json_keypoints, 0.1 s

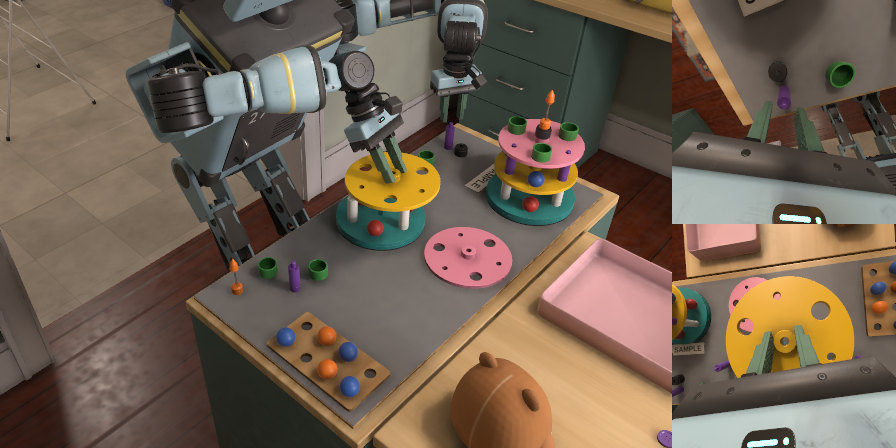R 557 -108 238, 50 6 -86, 12 -99 0, 29. L 395 315 107, 0 0 -100, -50 -86 0, 32. Base. Camera 1229 -957 1022, -53 55 -65, 72 69 -1
{"right": {"points": [496.3, -114.7, 341.0, 553.7, -83.2, 237.5, 559.6, -132.1, 237.6]}, "left": {"points": [394.6, 314.7, 226.7, 381.9, 292.4, 106.6, 408.2, 337.5, 106.8]}, "base": [0.0, 0.0, 0.000]}

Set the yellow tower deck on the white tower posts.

{"right": {"points": [458.5, -79.9, 357.0, 518.3, -65.3, 253.5, 519.8, -85.7, 253.6]}, "left": {"points": [394.5, 314.9, 226.6, 381.8, 292.6, 106.5, 408.1, 337.7, 106.7]}}
